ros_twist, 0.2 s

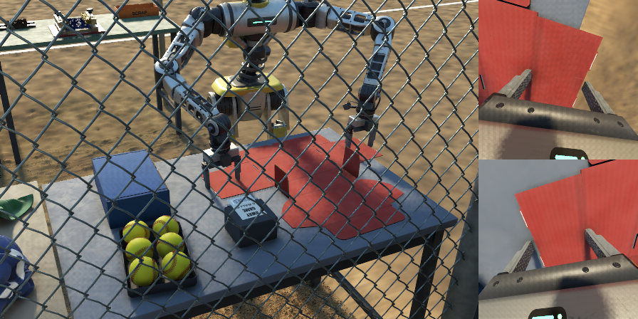R 508 -286 15, -1 5 -100, -15 99 5, 101. L 424 285 15, 1 -6 -100, -15 99 -6, 100. Base. Camera 1980 -743 926, -83 29 -47, 33 94 0

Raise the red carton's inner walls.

right_twist: {linear: {x: -0.006, y: 0.023, z: 0.013}, angular: {x: 0.00, y: 0.00, z: 0.00}}
right_gripper: {position: 0.100}
left_twist: {linear: {x: 0.004, y: -0.022, z: 0.014}, angular: {x: 0.00, y: 0.00, z: 0.00}}
left_gripper: {position: 0.100}
cmd_vel: {linear: {x: 0.000, y: 0.000}, angular: {z: 0.00}}
